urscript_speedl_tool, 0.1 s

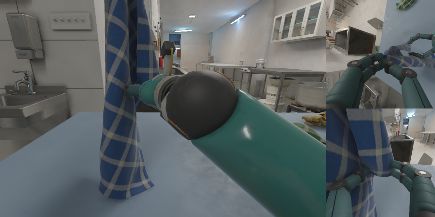R -28 67 383, -28 9 96, 96 1 28, 45, tips 0 -32 146, 12 30 147, -12 30 147. L -84 -197 355, 27 66 70, 10 71 -70, 0, tips 0 5 144, 12 -2 146, -12 1 145. Base. Head 0 17. Camera 1090, 0 30 95, 100 0 0

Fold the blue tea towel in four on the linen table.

speedl(in_tool([0.000, 0.000, 0.000, 0.00, 0.00, 0.00]), a=5) # right
rq_move(165) # right
set_thumb([0.000, 0.000, 0.000]) # right
set_index([0.000, 0.000, 0.000]) # right
set_middle([0.000, 0.000, 0.000]) # right
speedl(in_tool([0.000, 0.000, 0.000, 0.00, 0.00, 0.00]), a=5) # left
rq_move(255) # left
set_thumb([0.000, 0.000, 0.000]) # left
set_index([0.000, 0.000, 0.000]) # left
set_middle([0.000, 0.000, 0.000]) # left
set_base([0.000, 0.000, 0.00])
set_head([0.00, 0.00])
